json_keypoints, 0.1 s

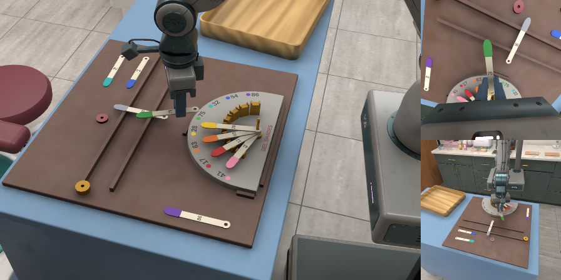R 558 32 980, 1 -2 -100, 32 -95 2, 13. Camera 401 770 1657, 9 -69 -71, -99 -14 2
{"arm": {"points": [557.0, 34.5, 1100.2, 553.1, 47.9, 979.9, 563.6, 16.7, 980.5]}}

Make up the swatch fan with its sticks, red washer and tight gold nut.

{"arm": {"points": [493.5, 15.9, 1100.7, 492.8, 24.9, 980.7, 492.1, 5.0, 980.8]}}
